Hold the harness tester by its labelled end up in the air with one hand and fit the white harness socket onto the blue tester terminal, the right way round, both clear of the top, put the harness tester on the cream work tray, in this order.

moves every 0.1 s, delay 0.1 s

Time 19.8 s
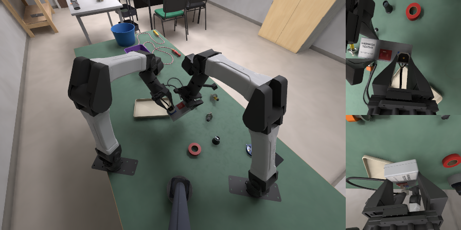C553 R518630365455589492554520418059 L502627354548584474417534456029

R478477494496496519500 L499515511501499510500
R477477493496496518500 L498516511502500509500
R478476493497496517500 L498516511502500508500
L498516511503499507500
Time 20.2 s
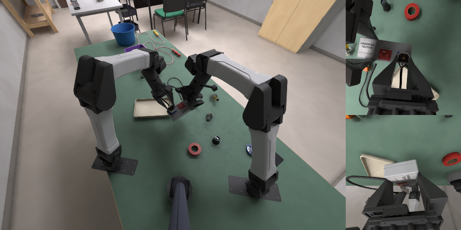C553 R518631365450586488554520418059 L502627354543585470415527454029

hold
hold
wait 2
R479474494500497512500 L498515511505500507500
R480472494502498509500 L498515510505499508500
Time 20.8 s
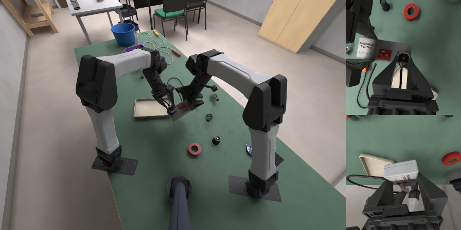C553 R518631365449585487554520418059 L502627354542586469415525453029

R482471494504499506500 L498515510504499509500
R482471494505499505500 L498514510504498509500
R484470495506500504500 L499512510504498508500
R485469495506500504500 L500510510505499506500
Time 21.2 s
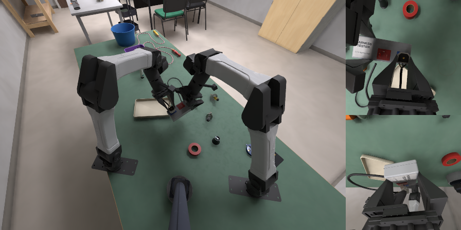C553 R518630365454588490554519418059 L502627354537588470414520452029

R486470495505499506500 L500510509508500500500
L500510509511501492500
L499510508513502487500
L498509508513502488500
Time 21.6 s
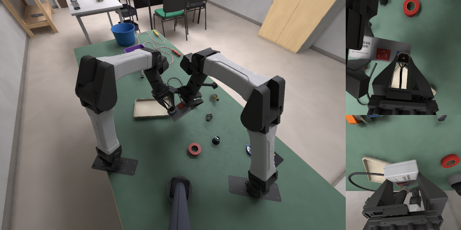C553 R519629365460591493554517418059 L502628354539588474415524453029

L498508508507500498500
L499508509500498509500
L499507510496497516500
L499507510496497516500
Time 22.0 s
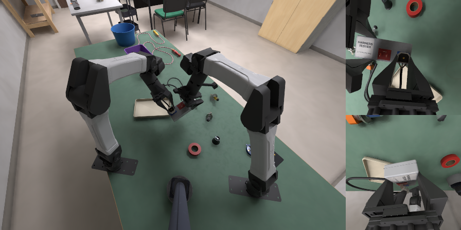C553 R519629365460591493554518418059 L502628354545586478417532455029

L499508509501499507500
L499508508507501495500
L499509507512502488500
L499509508512502488500
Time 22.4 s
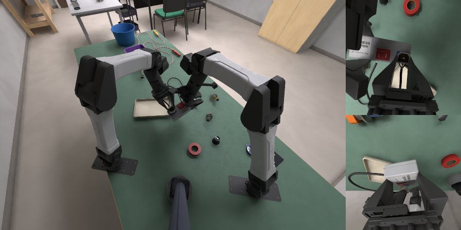C553 R519629365460591493554518418059 L502628354539588474415524454029

L499508508506500499500
L500508508499498509500
L499507509499498511500
L499507509501499507500
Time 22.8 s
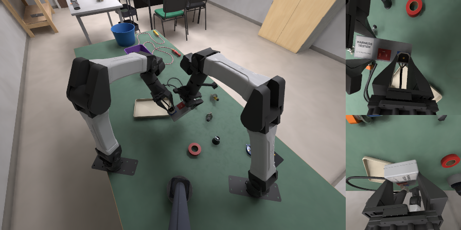C553 R519629365460591493554518418059 L502629354545587477416531455029

hold
hold
hold
hold
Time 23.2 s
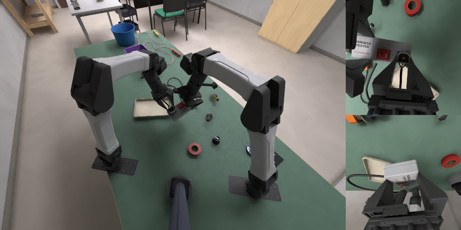C553 R519629365460591493554518418059 L502628354542588476416528454029

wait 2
R488477496503499508500 L500505507502499501500
R492481498502499506500 L500502505502499500500
R495486499502499504500 L501500502501500499500
R497489500502500503500 L501498500501500498512
R497490501 L501498500
hold
R496490500
hold
L499495500
L497490499
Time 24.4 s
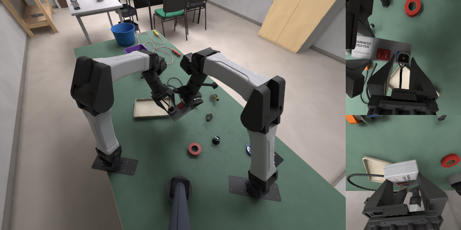C553 R519629365460591493554517418059 L502628354542587476416528454041

L495484498
L491478499502499498500
L482477501506497492500
L473480503511495485506
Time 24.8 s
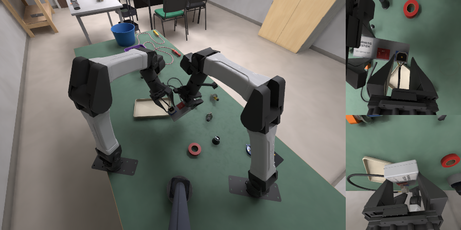C553 R519629365460591493554517418059 L500625353542587476416528454041

L469489503515494480500
L469497502518493479511
R494492501502500504500 L472503501520492479500
R492493502500502505500 L475505502521492479510
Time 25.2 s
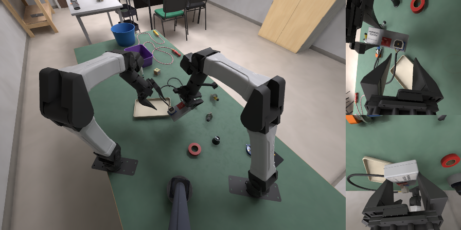C553 R519629365460591493554517418059 L488620355563578496430555455057

R487497503497506509500 L478507503522492480500
R480502504493510513500 L480508503523493481508
R474508506488513516500 L483506502523494481500
R473513507483514518500 L486504502522495481500
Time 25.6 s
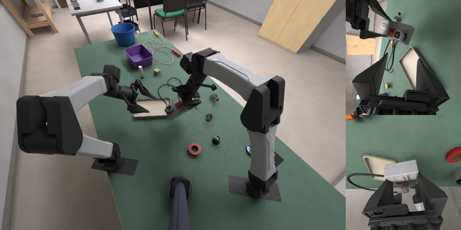C553 R516630365453588493546518413059 L479623357580555525453582468075

R476511509483511518500 L492501503518498480500
R480502511487506518500 L498498503513501481500
R484495510492503515500 L503497503507503486500
R488492508496502511500 L507498502502503492500
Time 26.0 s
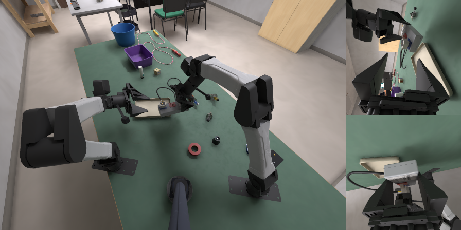C553 R508636367435574483530504405059 L475624359589525539477597490075

L506499502
R493493503
hold
hold
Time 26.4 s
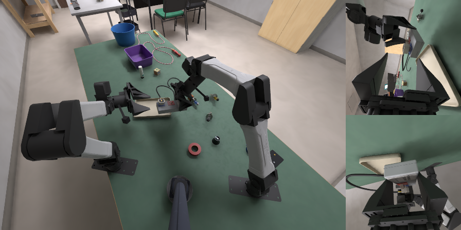C553 R507636368430569482528502404059 L477623361591518538483598493075

R493494503500499507500 L503505498
R492493503499499510500 L507508499499501501500
R492495501498499512500 L511511502499501502500
R494496500498499512500 L514512504499500503500
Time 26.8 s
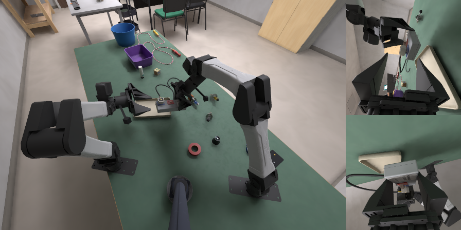C553 R506635369427565481527503404059 L479624360591519537483598493075

L513512504
L510509503499500502500
L505506502
hold
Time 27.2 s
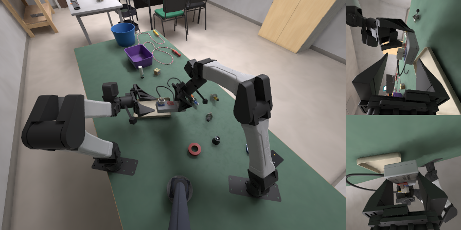C553 R506637369424561479527501404059 L483628362591522536480598492075

hold
hold
hold
L501504505500499501500
L502506508500499502500
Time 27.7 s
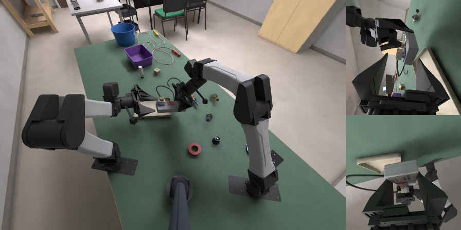C553 R506637369424561479527501404059 L483628362591522536480598492075

L508507511500500502500
L514505512
L518504513501500501500
L519504512
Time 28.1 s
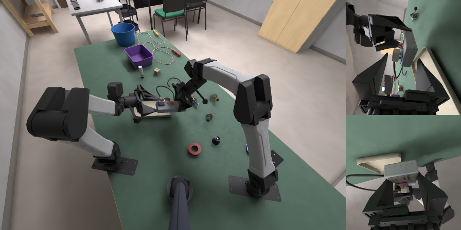C553 R506637369424561479527501404059 L487631365590524536478597491075

L517503510
L513502507
L507500505
hold
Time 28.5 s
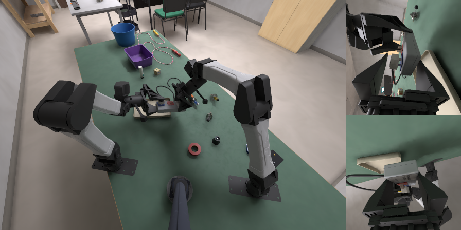C553 R506637369424561479527501404059 L493632367590524536477597491075

hold
L501498504501499500460
L501498504501499500460
L501498504501500500460
R494487500501499506500 L501498503501500500460
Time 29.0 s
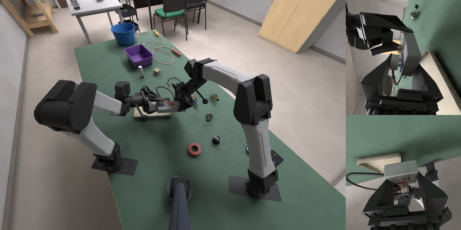C553 R506637369424561480527501404059 L493632367590524536477597491049

L502497502501500499460
L501498503501500499460
L501498503501500499460
hold
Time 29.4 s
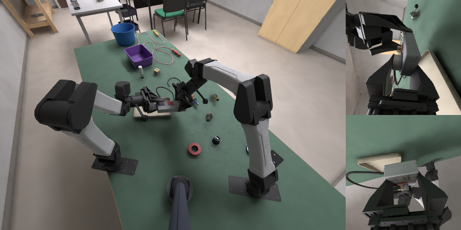C553 R506637369423561479527501404059 L493633368590524536477597491044

hold
L501497502
hold
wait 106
L501497502500500500531
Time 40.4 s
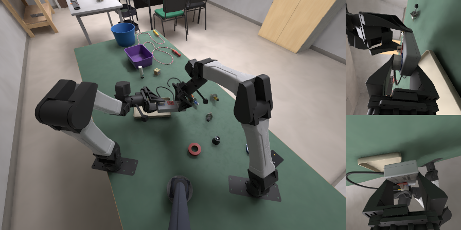C553 R506637369423561480527501404059 L493633368590524536477597491044

hold
hold
hold
L500497501
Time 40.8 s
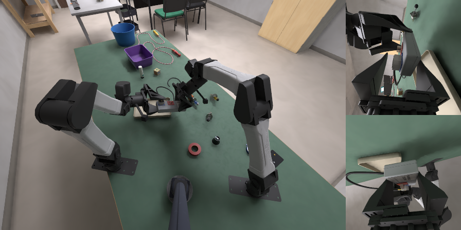C553 R506637369423561480527501404059 L493633368590525536477597490075

L496496499
L491494497
L484493493
L479493490
L476493488
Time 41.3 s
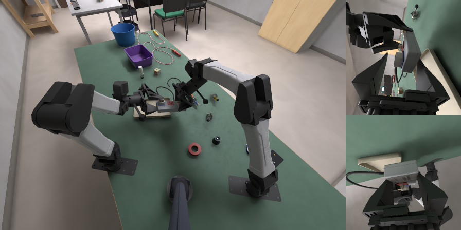C553 R506637369423561480527501404059 L490631367590525536477597491075

R493488501502500504500 L475491489502499499500
R490489503503503498500 L472481493507495497500
R487491506504507493500 L470469498513491495500
R481489509506510490500 L468459503519489497500
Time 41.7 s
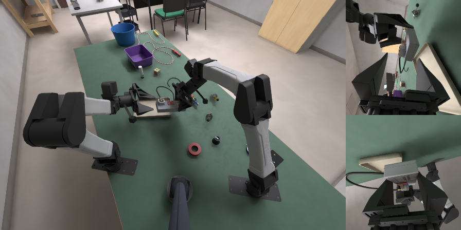C553 R505638369425563481525500403059 L479627364589522541479598495075

R474488514506513491500 L469454509523488500500
R462491520504519494500 L472451517525489504500
R454498523502523498500 L476452524523492508500
R451504521500522501500 L478454528521494511500
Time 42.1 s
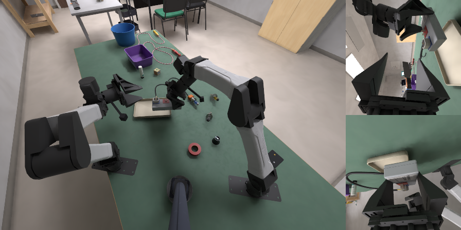C553 R498637373435576497506501400059 L467610368581507559478596519075

R456505516500518503500 L481460525518495511500
R469502510501510504500 L486473516511496508500
R481497507502504504500 L490484509506496504500
R487493505 L494492505503498502500
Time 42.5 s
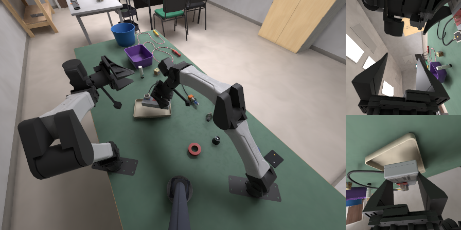C553 R485642378438578511480498402059 L460596377576503565464585538075

hold
hold
hold
hold
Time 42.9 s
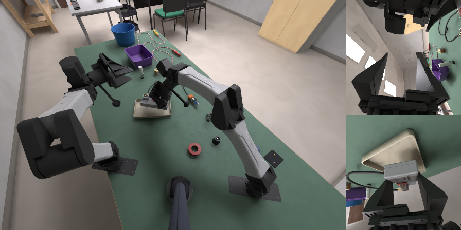C553 R483642378437577511480498402059 L459594378575503566462584539075

hold
R491494507
R487497508504499504500
R483501510505498504500
R480504510506497504500
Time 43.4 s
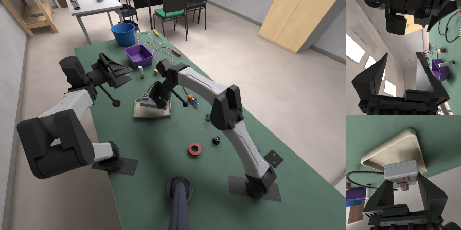C553 R482643378437577511480498402059 L459594378575503566462584539075

R481506510506496504500
R484506508
R488505507
R490504506
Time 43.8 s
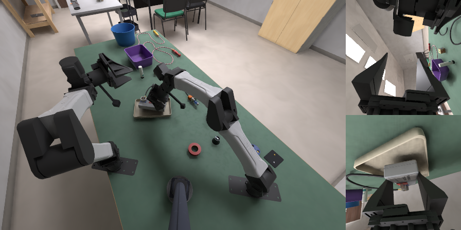C553 R478649380437577511483500401059 L459594378575503566462584539075

R492505505
R494504503
hold
R496498501
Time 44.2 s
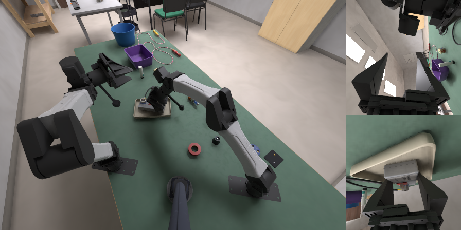C553 R477653381435575512483502401059 L459594378575503566462584539075

R496499501502499502500
hold
hold
R496499501502499502512
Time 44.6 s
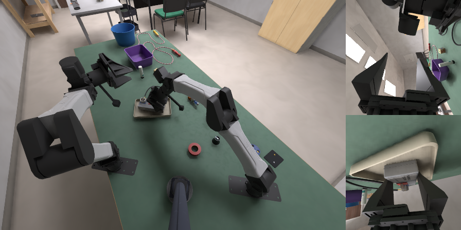C553 R477652381435575513483502401059 L459594378575503566462584539075

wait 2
R497497500501499501500
hold
R498494500
R500489499
R502482498
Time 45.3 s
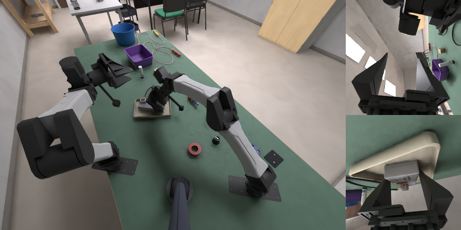C553 R477653381435574513483503401071 L459594378575503566462584539075

R505473497
R506465497
R506459499502499503503
R505457501503500505500
